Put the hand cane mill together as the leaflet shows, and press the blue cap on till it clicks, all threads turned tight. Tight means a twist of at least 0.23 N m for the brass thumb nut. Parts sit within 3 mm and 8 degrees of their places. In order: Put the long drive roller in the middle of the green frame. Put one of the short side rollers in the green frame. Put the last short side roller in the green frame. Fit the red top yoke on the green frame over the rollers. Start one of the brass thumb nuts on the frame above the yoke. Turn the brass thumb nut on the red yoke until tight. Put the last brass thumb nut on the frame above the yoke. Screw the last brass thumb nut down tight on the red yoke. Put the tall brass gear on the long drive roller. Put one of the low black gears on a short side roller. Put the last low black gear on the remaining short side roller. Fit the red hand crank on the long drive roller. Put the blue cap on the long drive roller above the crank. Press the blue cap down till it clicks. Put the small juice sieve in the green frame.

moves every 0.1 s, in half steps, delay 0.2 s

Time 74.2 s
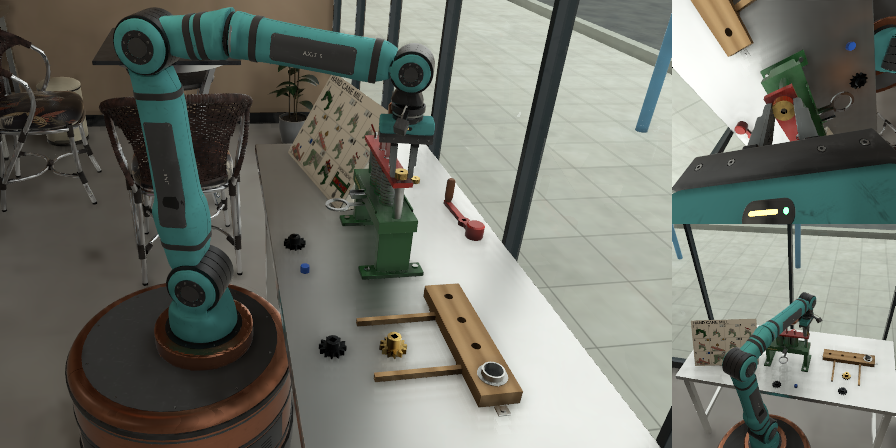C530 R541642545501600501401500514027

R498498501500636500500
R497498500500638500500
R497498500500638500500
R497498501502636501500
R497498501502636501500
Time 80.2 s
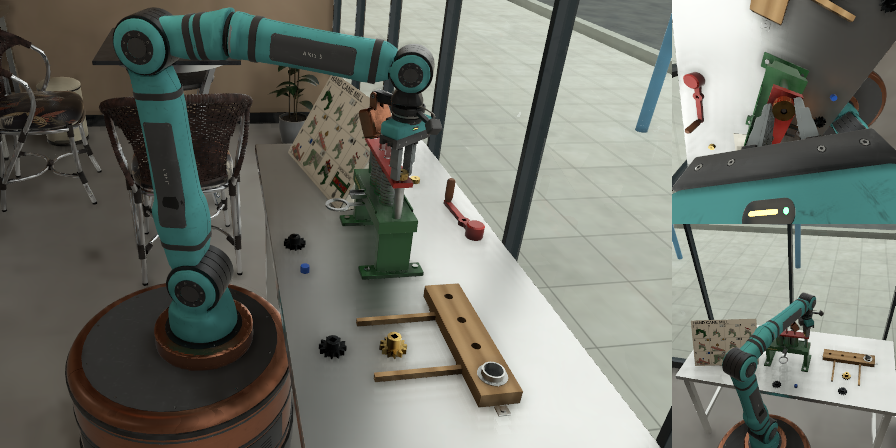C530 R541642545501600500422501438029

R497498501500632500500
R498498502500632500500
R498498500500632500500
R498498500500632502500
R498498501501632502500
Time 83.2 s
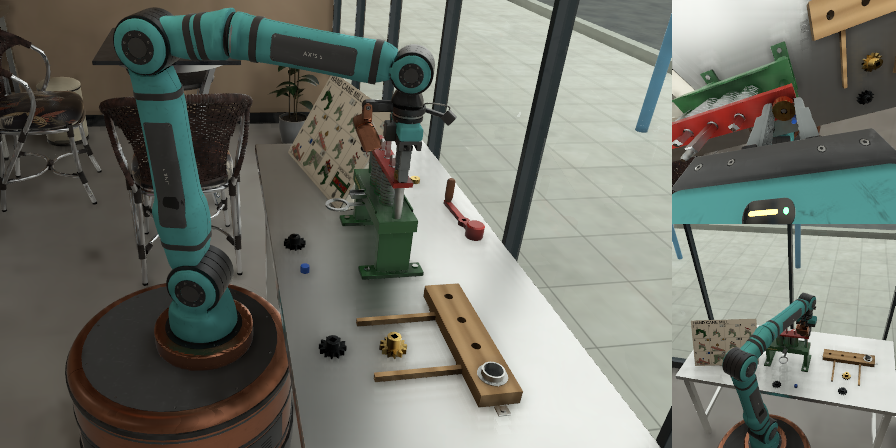C530 R541643545500600500514500401029

R497496501501358498500
R497498500501360498500
R497498500499360498500
R498498501499360498500
R498498501499358498500
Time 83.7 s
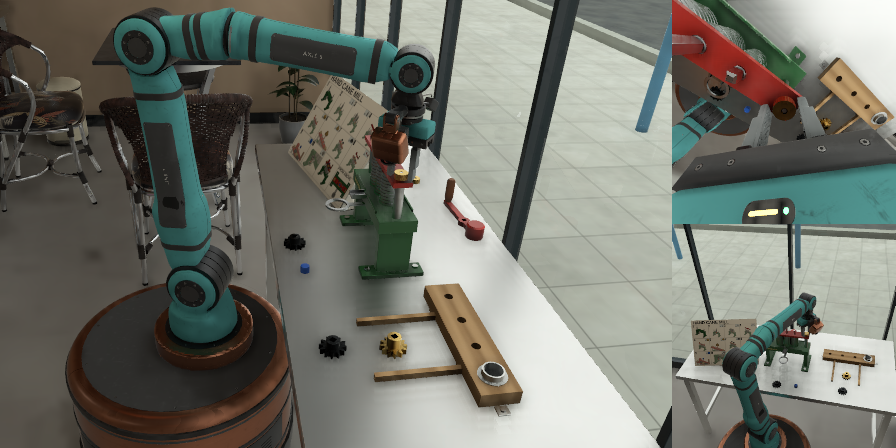C530 R541642545500600501592500460038

R498498500500360498500
R498498500500360500500
R497498501498360499500
R497498501498358499500
R497498500500358497500
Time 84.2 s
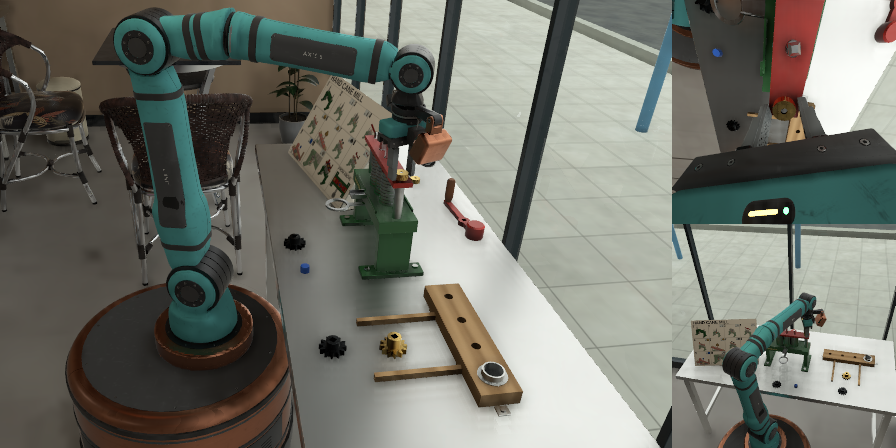C530 R541642545500600501581500559038

R497498500502360499500
R498498501500360500500
R498498500500360500500
R498498500500360498500
R498498500500360498500
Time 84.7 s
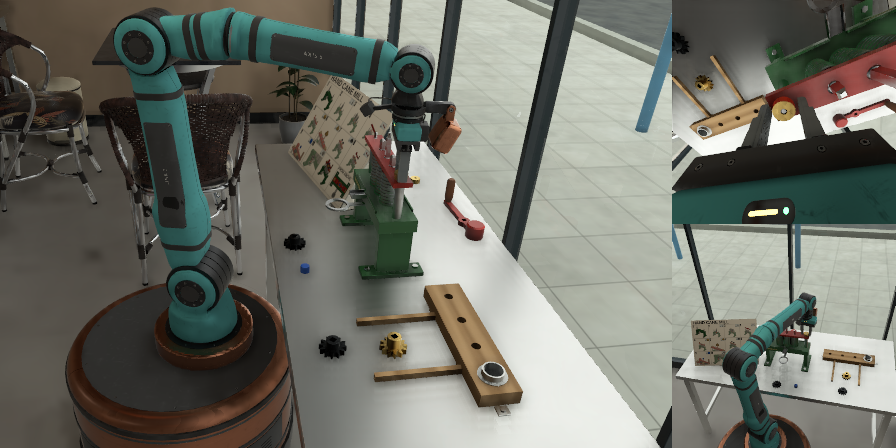C530 R541643545500600500489500599038

R498498499501360498500
R499498502500358500500
R499498501500360500500
R498498501499360498500
R498498501499360498500
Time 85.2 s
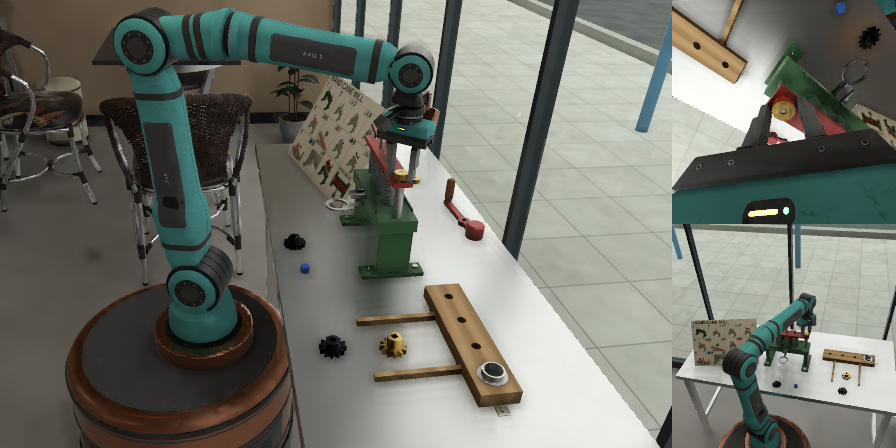C530 R541643545500600501409500541038

R498498500500358498500
R498498500498358500500
R498498499498360499500
R497498501498368499500
R497498500500406500500
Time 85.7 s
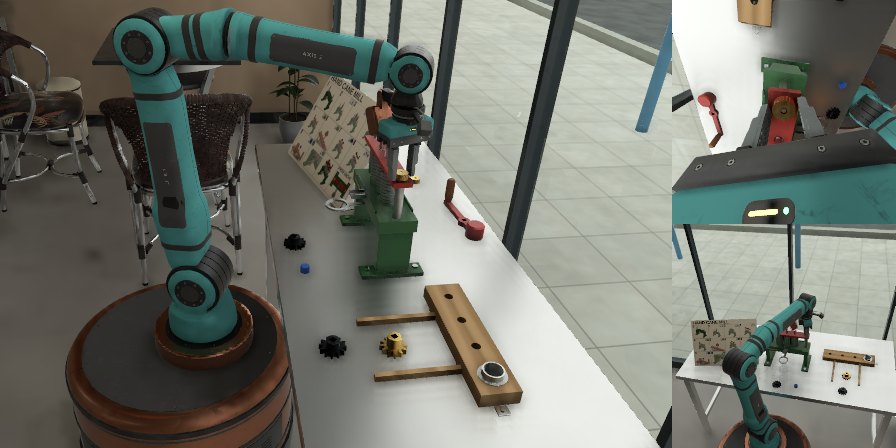C530 R541643545501600501419501441038

R498500501
hold
R498500501500498500500
hold
hold
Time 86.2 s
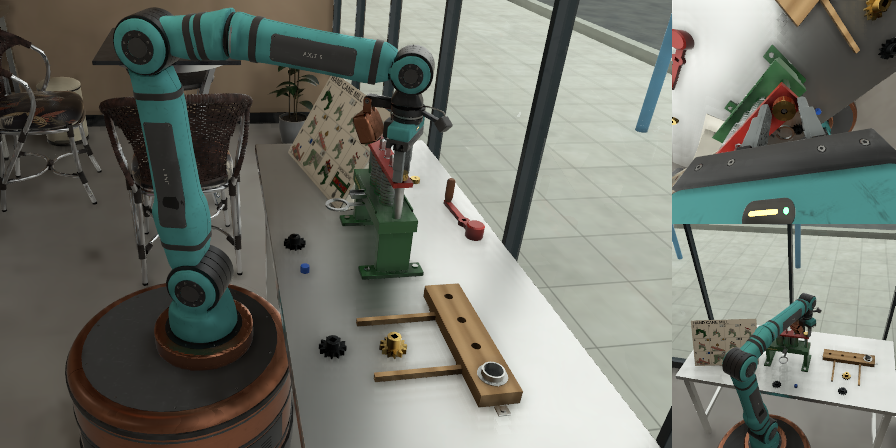C530 R541643545500600501459501409038

hold
R498498501500546500480
R498498501500592500500
R498498501501632502500
R498498501501640502500
R497498500501642501500
R497498501500640500500
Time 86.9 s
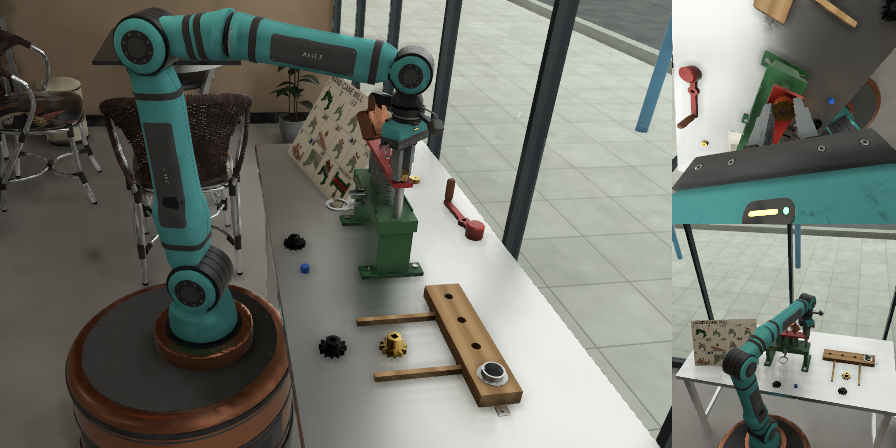C530 R541643545500600500426501433027

R497498501500640500500
R498496500500640500500
R498496500502642500500
R498496501503642501500
R497496499501640502500
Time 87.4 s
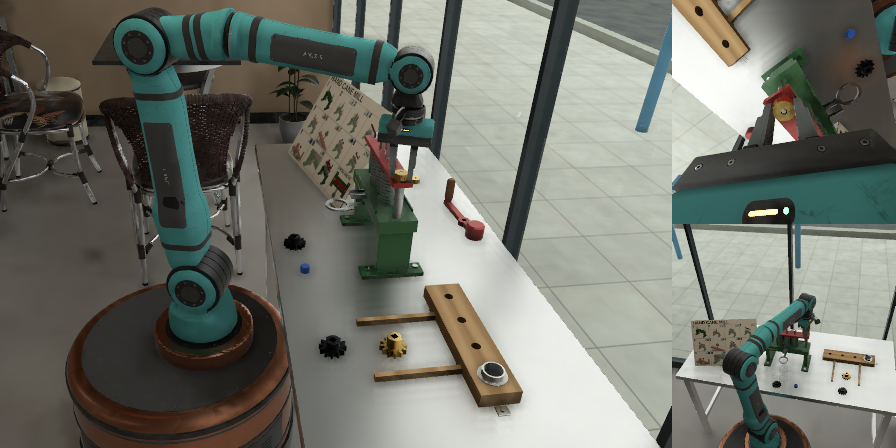C530 R541643545500600500405500530027

R497496500501640501500
R497496500500640500500
R497496501500640500500
R496496501502640500500
R496496502502640500500
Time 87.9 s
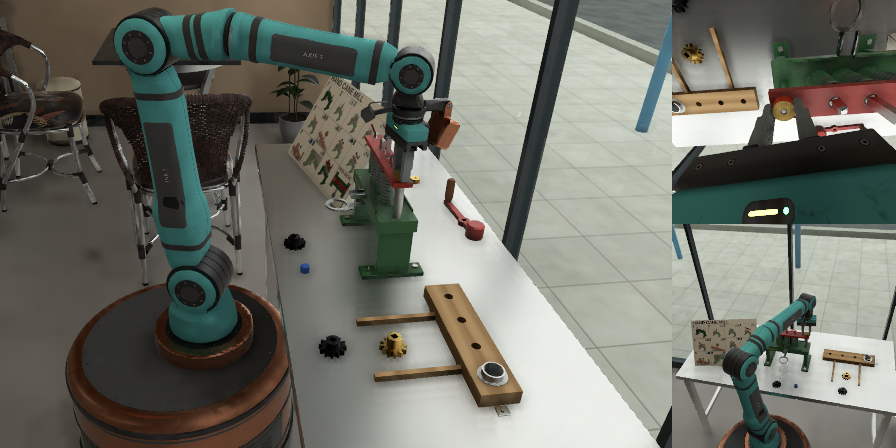C530 R541643545500600500478500598027

R496496501502642502500
R496496502501642502500
R497496502501642502500
R496496502501640501500
R497496501502640501500
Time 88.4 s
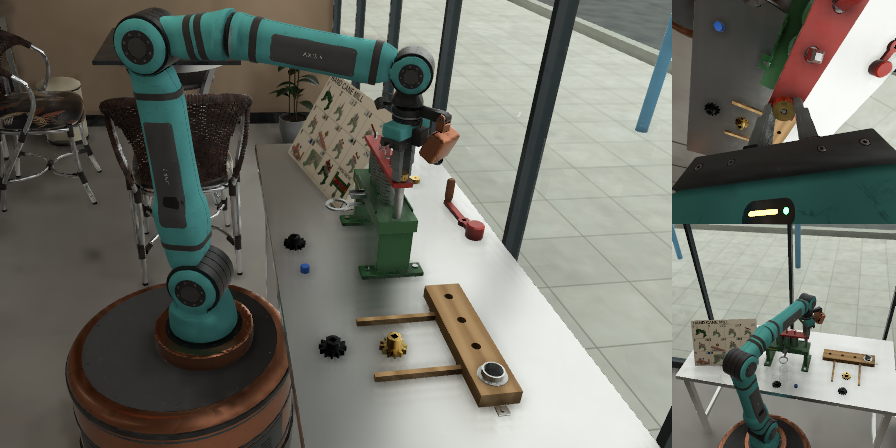C530 R541643545500600500574499568027

R497496501502640501500
R498496502502640502500
R498496502502640502500
R498496501502640501500
R498496501501642502500
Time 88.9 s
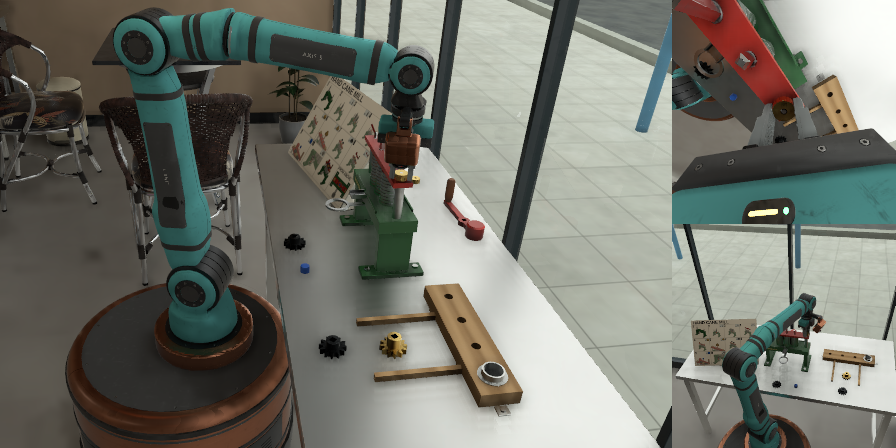C530 R541643545501600500596499471027

R498496501501642502500
R499496502502634501500
R497496501502594501500
R498496501502542500510
R498496502502468500500
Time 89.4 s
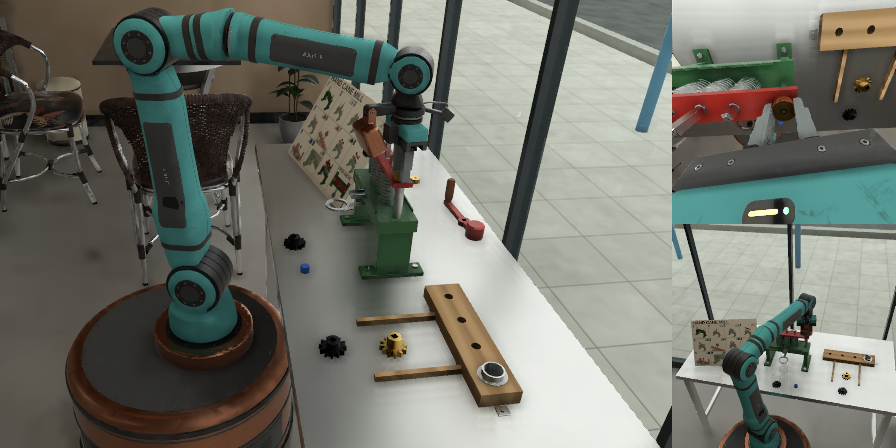C530 R541643545501600500523500403027

R498496502502410500500
R498496502500372500500
R498496501500362500500
R497496501500360500500
R497498500500360500500
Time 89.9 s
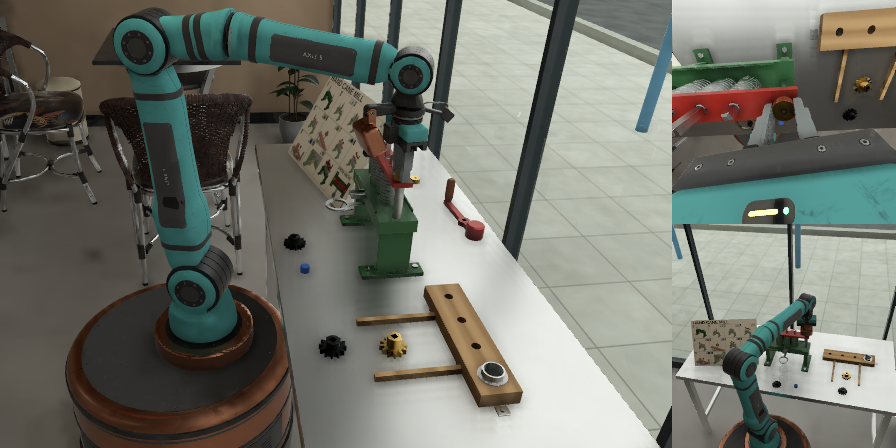C530 R541643545500600500542500409027

R497498500500358500500
R498498501499358498500
R498498501499360498500
R498498500500360498500
R498498500500360498500
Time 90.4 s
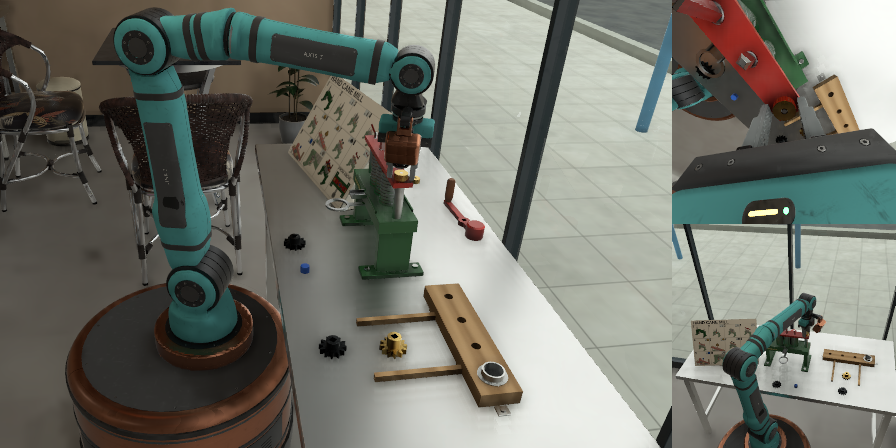C530 R541643545500600500600500491037

R498498499500360500500
R497498501498360499500
R497498500499360499500
R498498501500358497500
R498498501502358499500
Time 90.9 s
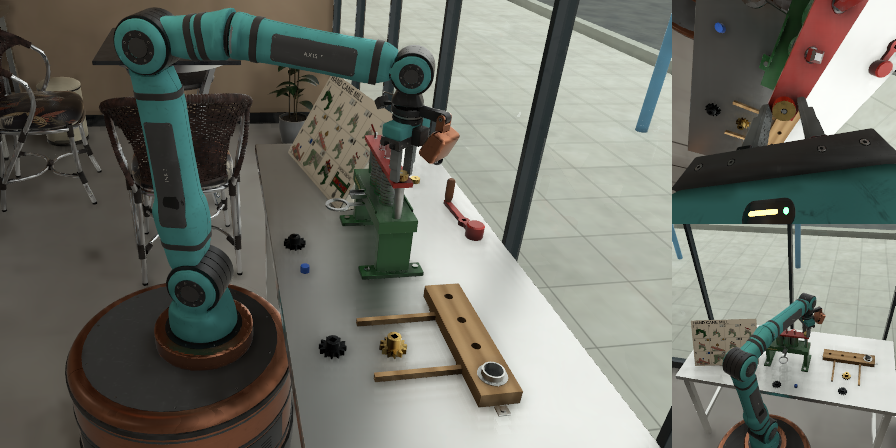C530 R541643545500600500558500581037

R498498500500358500500
R498498500500360500500
R498496500500360498500
R497498501501360498500
R497498500498360499500
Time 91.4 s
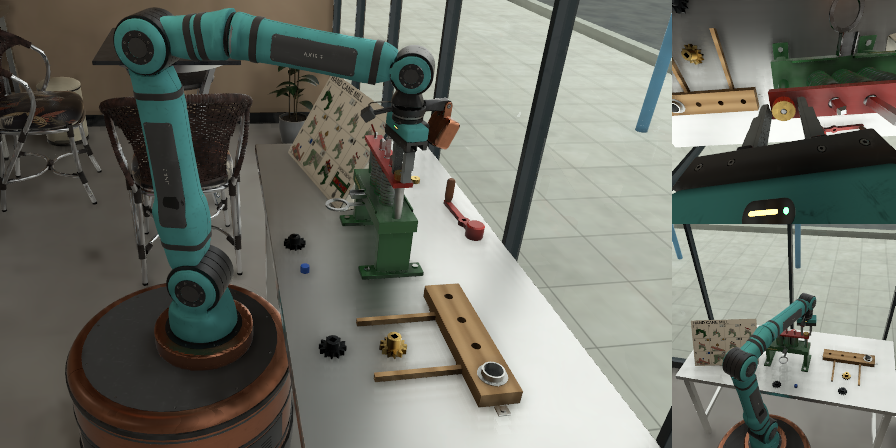C530 R541643545500600500458500591037

R497498500499360499500
R498498501500360500500
R498498501500360500500
R498498500500360500500
R498498500500358500500
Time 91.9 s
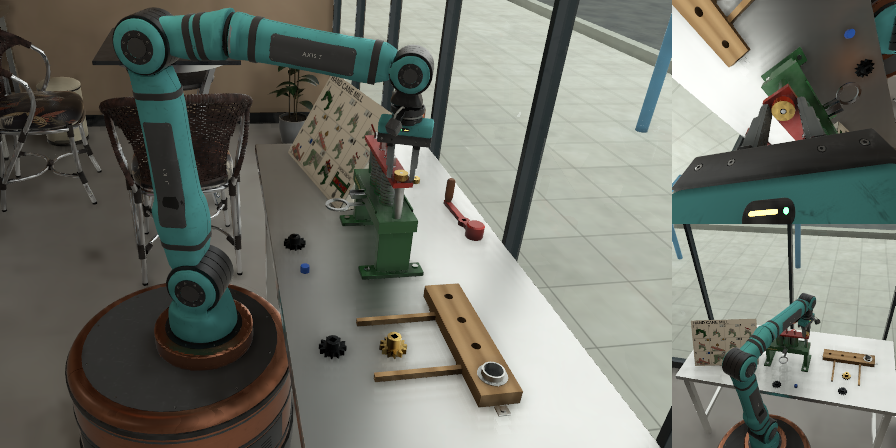C530 R541643545501600500401501510037

R498498499500358500500
R499498502498366499500
R499498501499406499500
R498500501
R497500499500486500500
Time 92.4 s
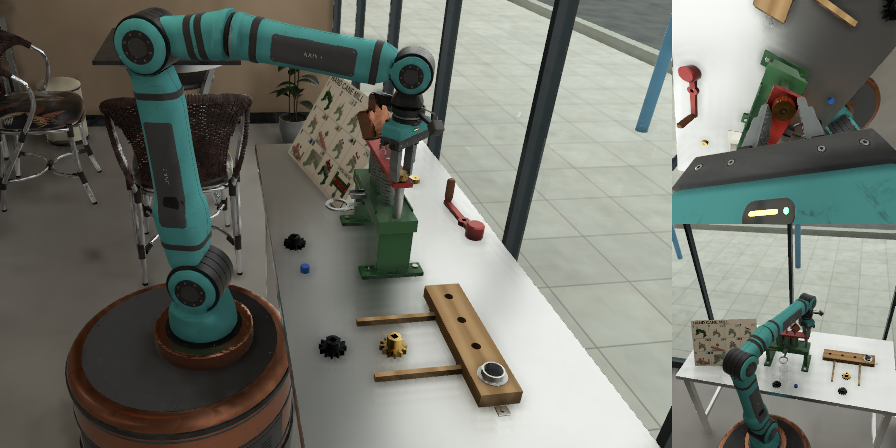C530 R541643545500600501441501419037

hold
hold
hold
R498498501500546500481
R498498501500594500500
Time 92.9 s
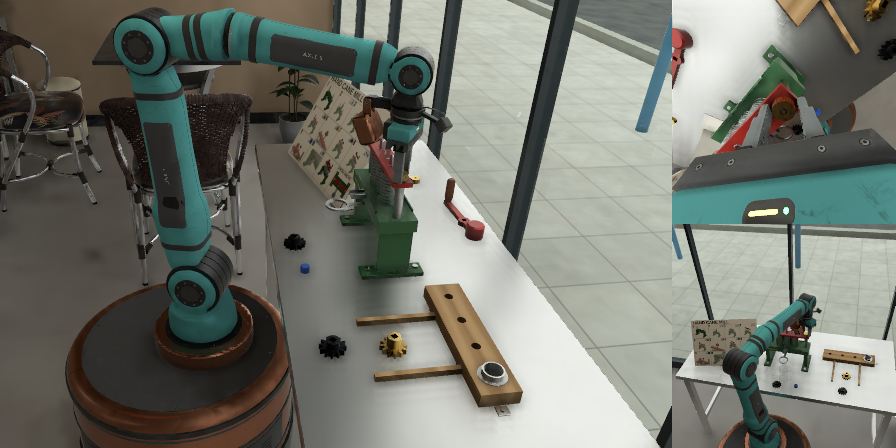C530 R541643545500600501459501409037

R498498501500632500500
R498498501500640500500
R497498500501640501500
R497498501502640501500
R498498499502640501500
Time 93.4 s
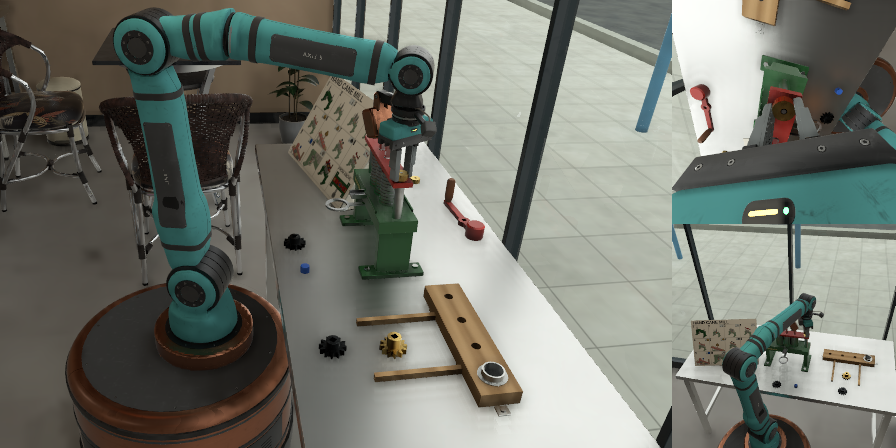C530 R541643545500600500413501450028

R498498500500642500500
R498498500500642502500
R498498501501642502500
R497498499501640502500
R497498500500640500500
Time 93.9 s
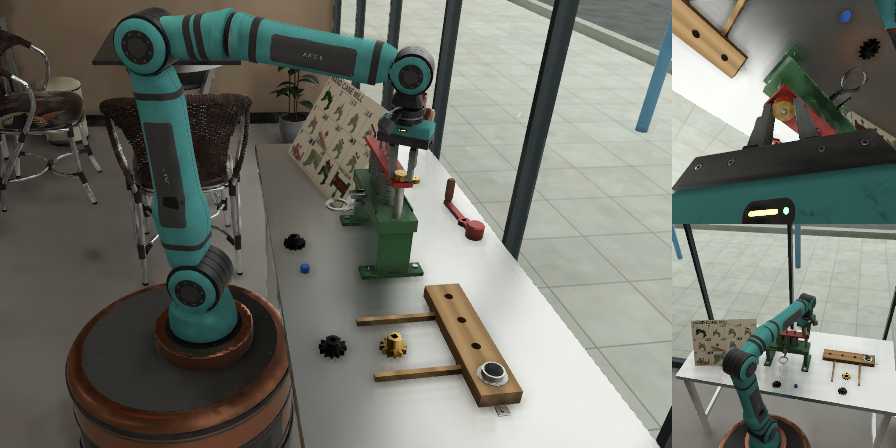C530 R541643545500600500413500550028

R497496500500640500500
R497496501500640500500
R496496501500640500500
R496496502500642500500
R496496501500642500500
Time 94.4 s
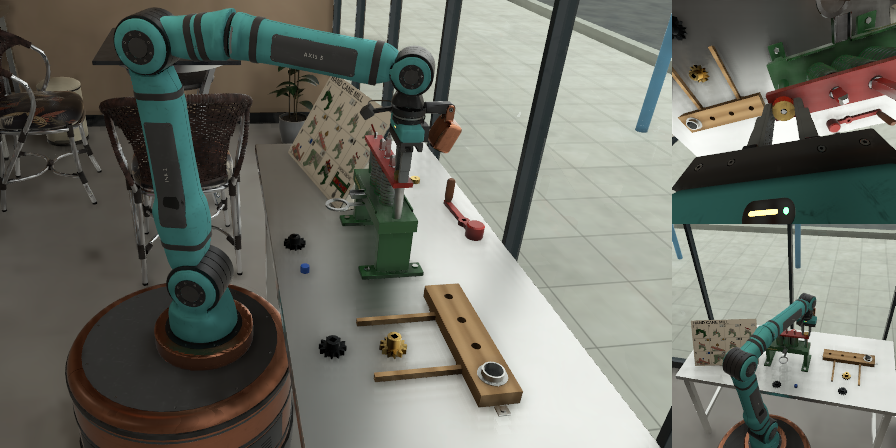C530 R541643545500600500499500600028

R496496502501642502500
R497496502501640502500
R496496502501640501500
R497496501500640500500
R497496501500640500500
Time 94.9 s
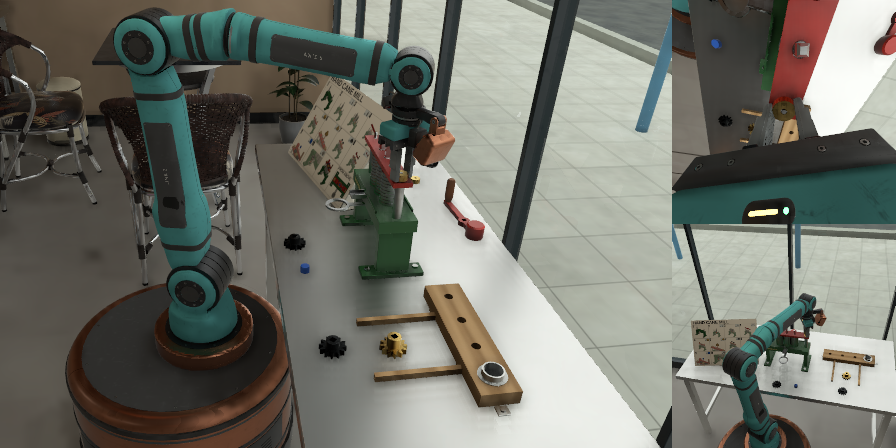C530 R541643545500600501586499551028

R498496502500640502500
R498496502500642502500
R498496501501642502500
R498496501503642501500
R498496501503640500500
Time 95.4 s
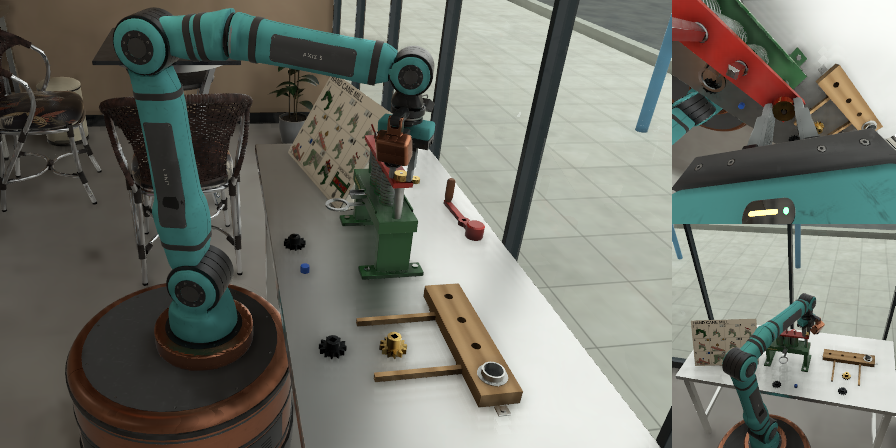C530 R541643545500600500588500452028

R497496500502632501500
R497496501500594500500
R498496501500542500510
R498496502500470500500
R498496502500412500500
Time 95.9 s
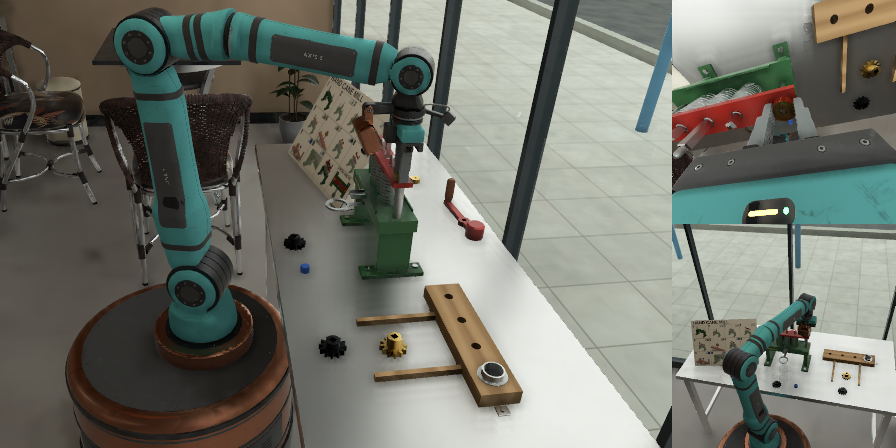C530 R541643545500600500509500400027

R498498500500374500500
R498498500500360498500
R497498501501358498500
R497498500498358499500
R498498501499360498500
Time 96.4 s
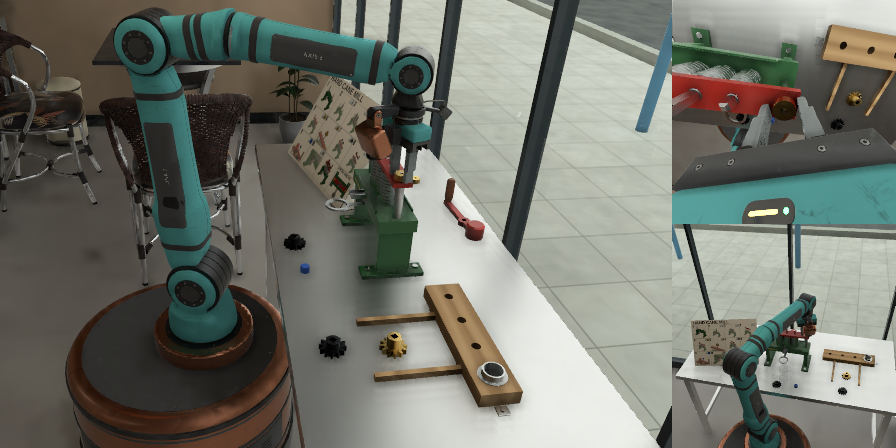C530 R541643545500600501560500420037

R498498501499360498500
R498498501499360498500
R498498500500360498500
R498498500498360498500
R498498499498360499500
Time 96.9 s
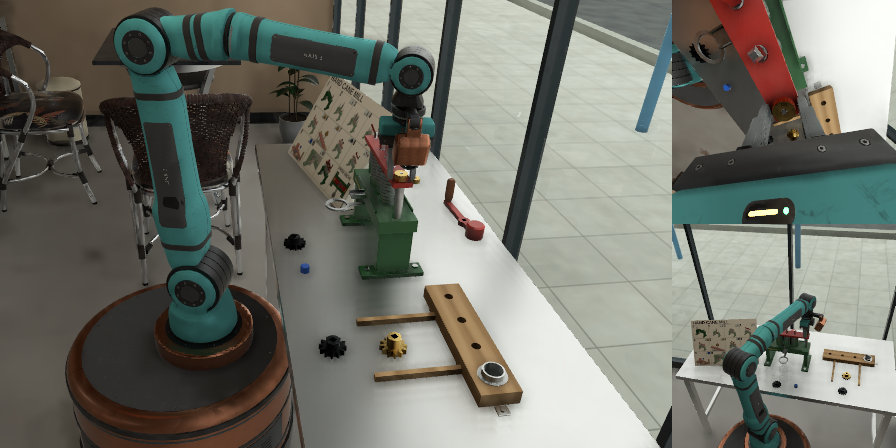C530 R541643545500600501599500512037

R497498501498358499500
R497498500500358500500
R498498501500360500500
R498498501500360500500
R498498500500360498500
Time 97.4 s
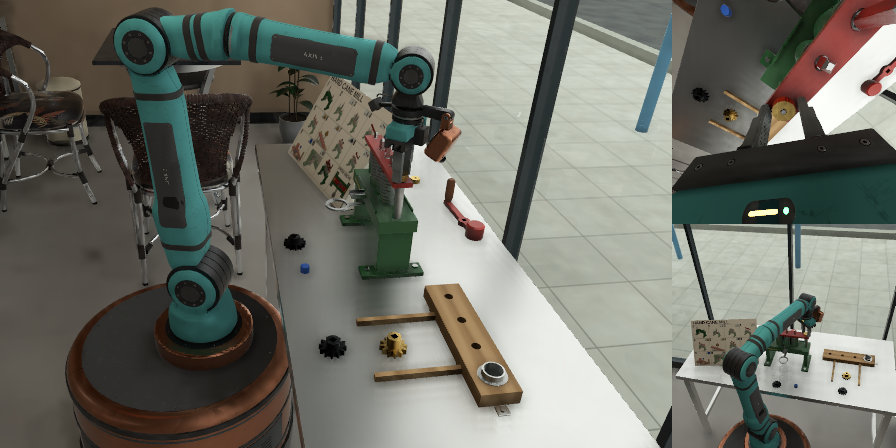C530 R541643545500600500540500592037

R496498500500360498500
R496498499500360498500
R498498499500360500500
R500498500500358500500
R500498500500358500500
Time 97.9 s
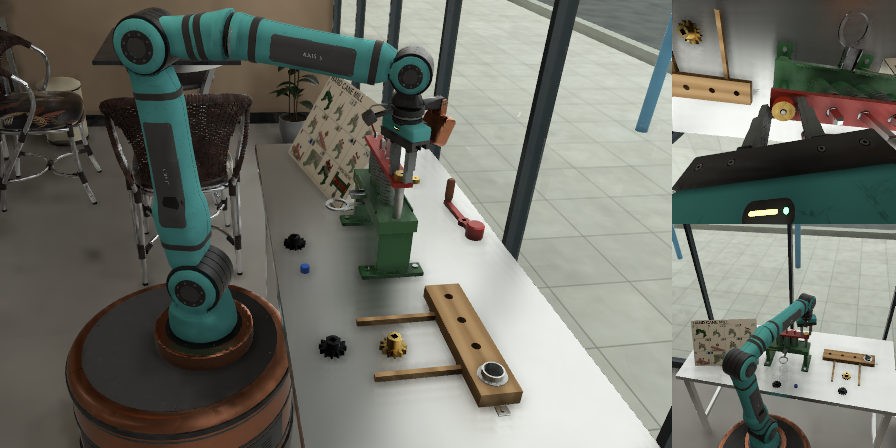C530 R541643545501600500441500581037

R498496501500358500500
R498496501500360500500
R498498500500360500500
R498498500500360500500
R497498501500360500500
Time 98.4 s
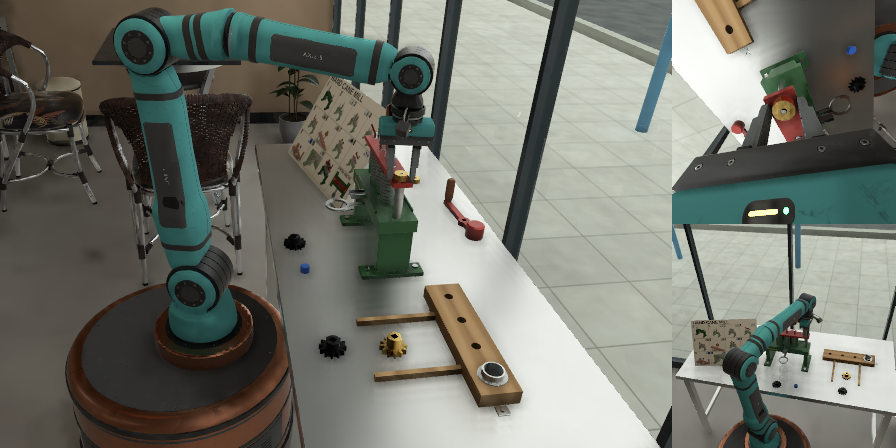C530 R541643545500600500401500489037

R497498501498368499500
R497500500499406499500
R497500500499450498500
hold
hold
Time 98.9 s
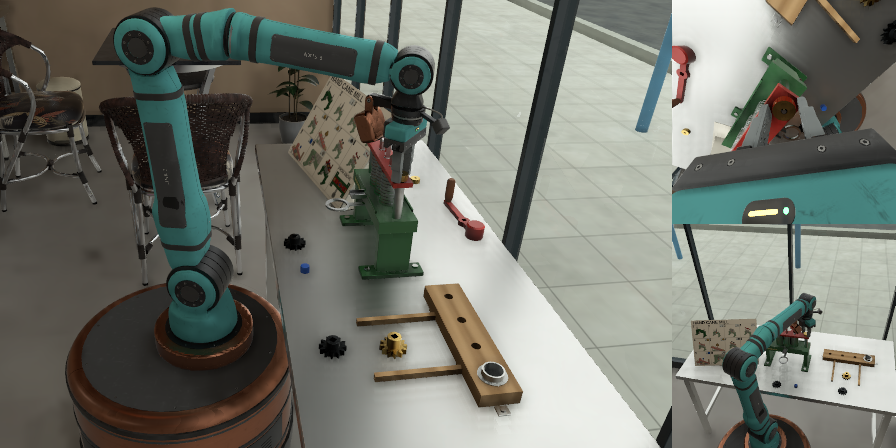C530 R541643545500600500453500412037

hold
R498498501500548500481
R498498501501594502500
R498498501501630502500
R498498501501638502500
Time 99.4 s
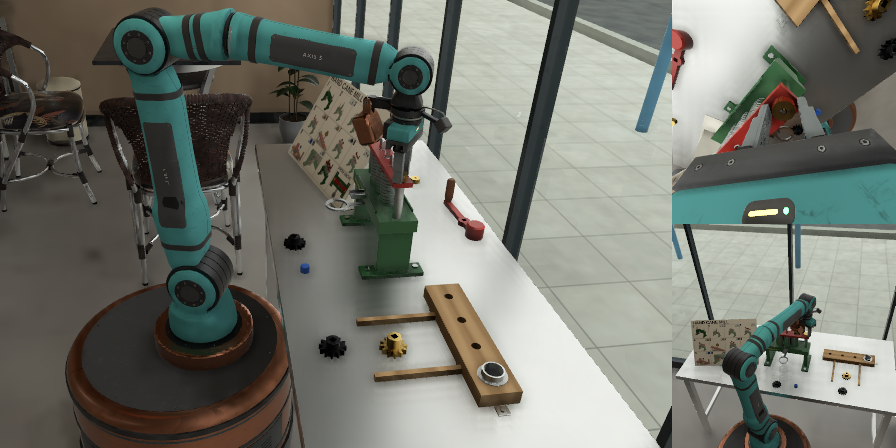C530 R541643545501600500455501411037

R497498500500640500500
R497498501500642500500
R498498499500642500500
R498498500500640500500
R498498500500640500500
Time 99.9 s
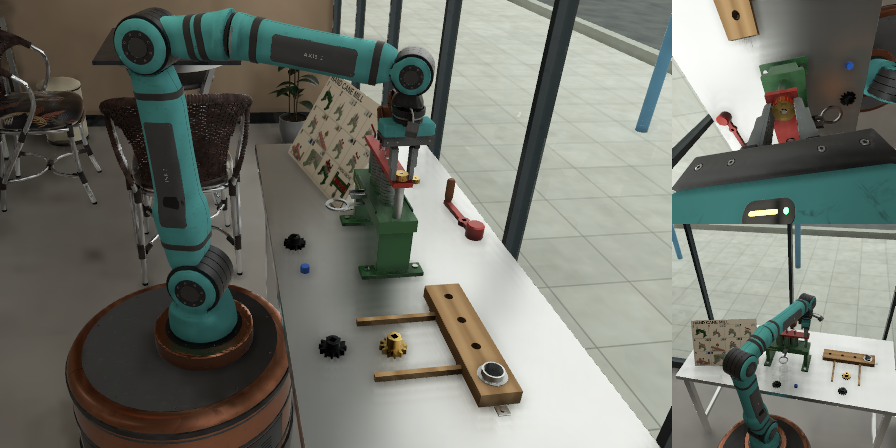C530 R541643545500600500401500489028

R498498501500640500500
R497498499500642500500
R497498500501642501500
R497498500502640501500
R497498501502640501500
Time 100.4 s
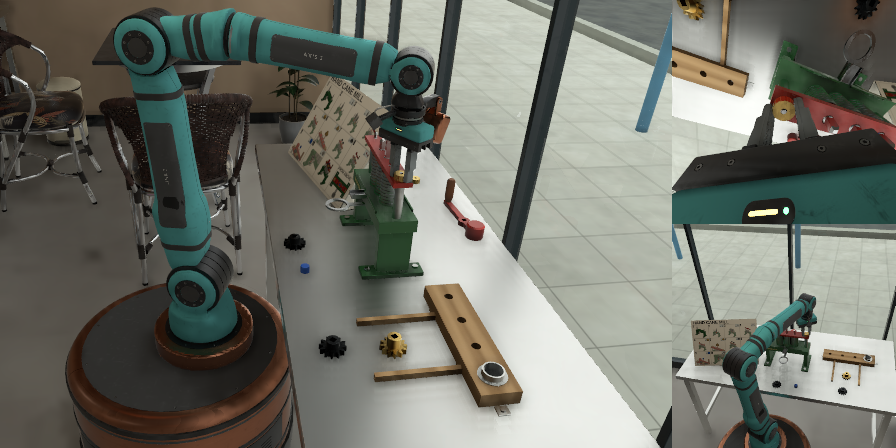C530 R541643545500600500441500580028

R496498501500640500500
R496498502500642500500
R496498501500640502500
R498498501501640502500
R500498500501640502500
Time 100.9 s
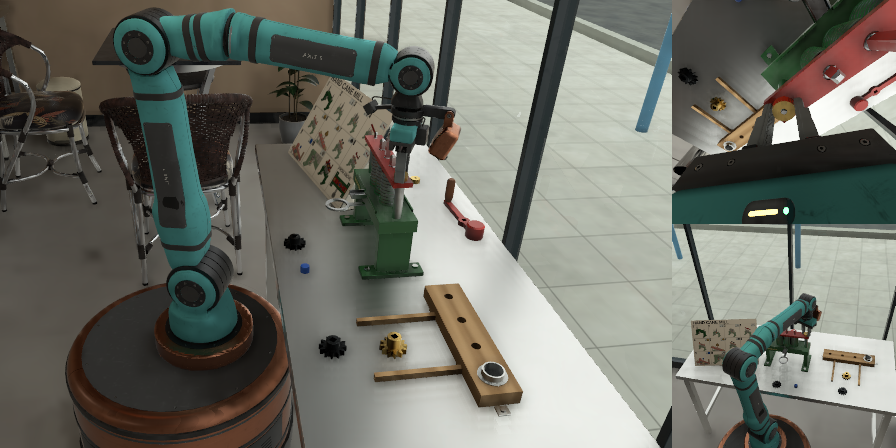C530 R541644545501600500540499592028

R499498499500642500500
R498498499500642500500
R498496499500640500500
R498496500502640500500
R498498500500496500500
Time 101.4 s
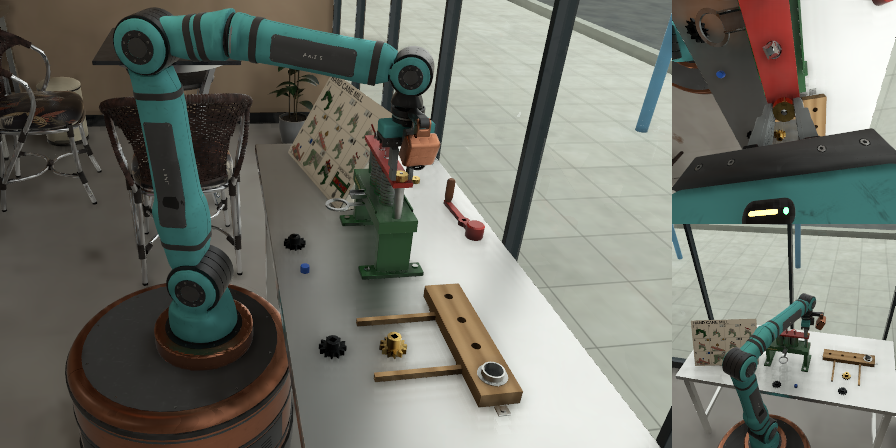C530 R541644545500600500599500512027

hold
hold
hold
hold
R498498500500522498500
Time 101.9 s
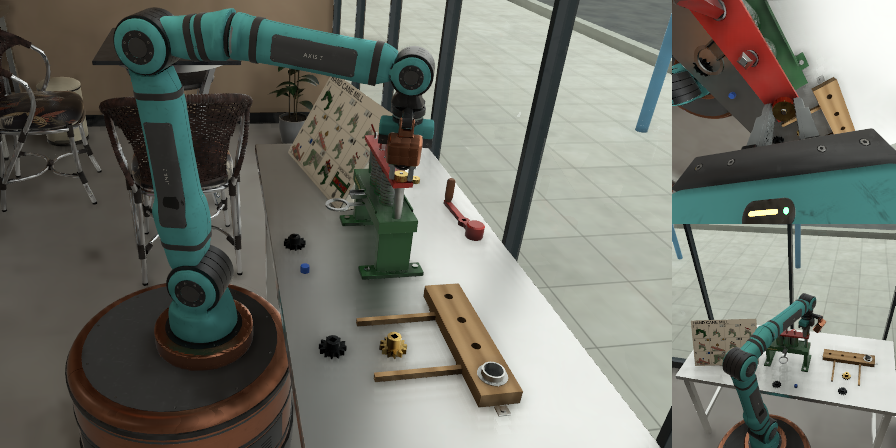C530 R541644545500600501600500491028

R498498500500540498500
R498498500500542500500
hold
R498498500500510500500
hold
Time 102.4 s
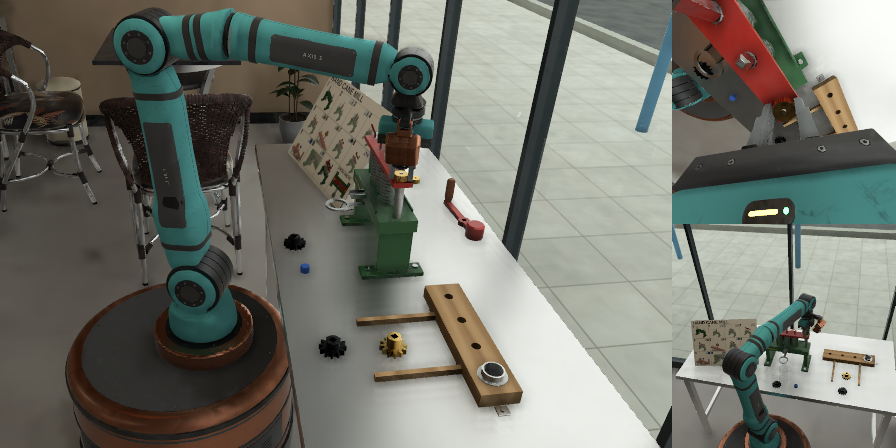C530 R541644545501600500598499478029

hold
R498498501500502500510
hold
hold
hold
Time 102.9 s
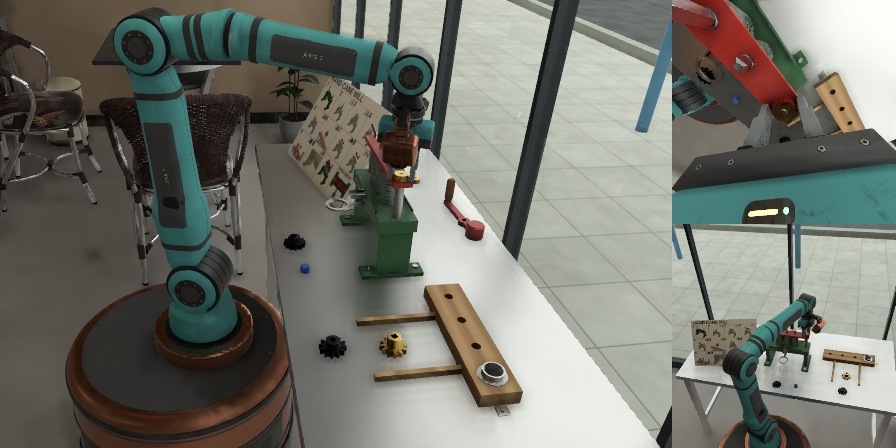C530 R541644545500600500597500475039

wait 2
R498486501
R498470501499500498517
R497448503
R498434507500498500500
R502432522501488502500
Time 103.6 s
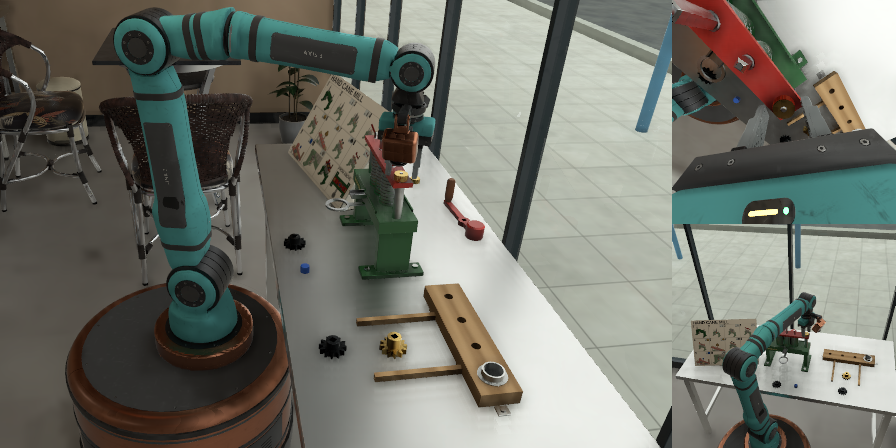C530 R541641545501600500597499474055

R509442541499478502500
R514454565499466502500
R517458580498458502500
R518462586501454504500
R518462589500454504500
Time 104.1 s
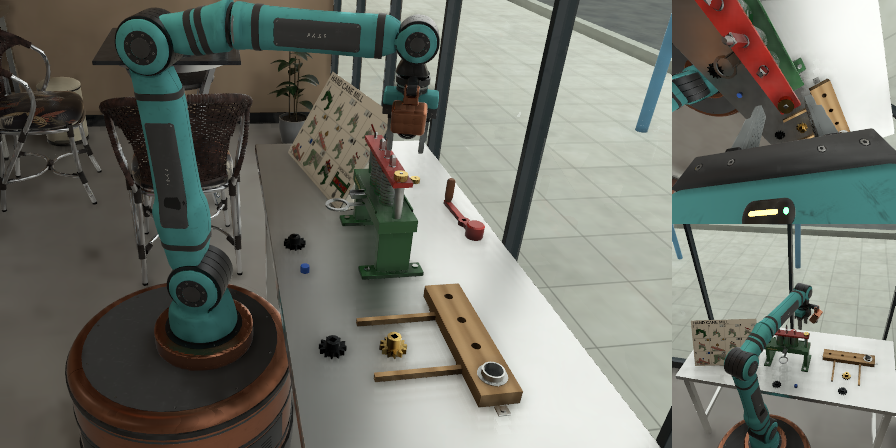C530 R542630551500600499599500484056

R518466588500454504500
R518472589500454504500
R518490589502454504500
R518512589501454504500
R519538587500454506500
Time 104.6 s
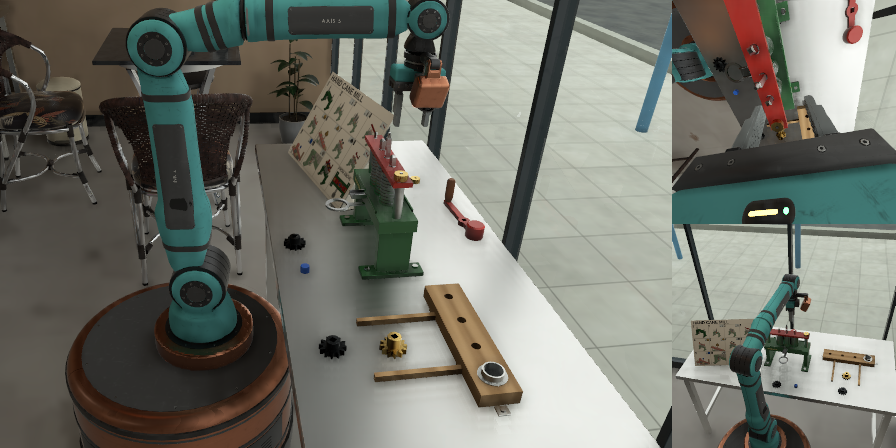C530 R547622572497600498598504522056

R519556587500454506500
R520566588501454507500
R519570588502454505500
R518570587501454505500
R519570586502454504500
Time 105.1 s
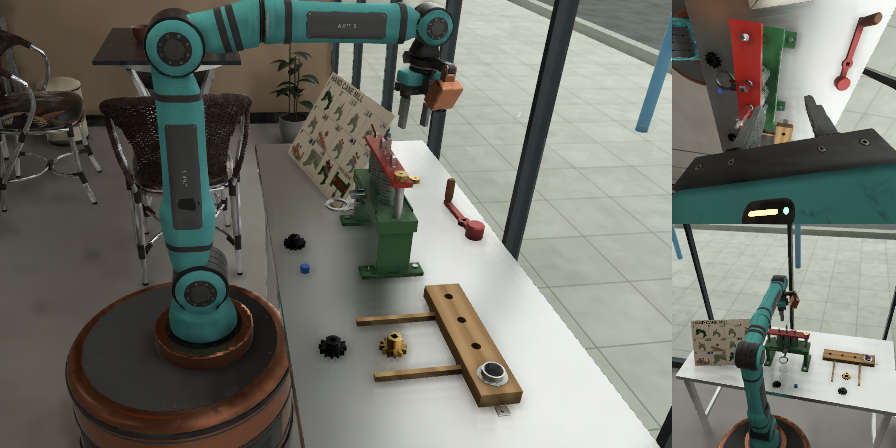C530 R552632590493600496584508554056

R520570587503454505500
R521570587503454506500
R520570588503454506500
R520570587502454506500
R518570588505454507500
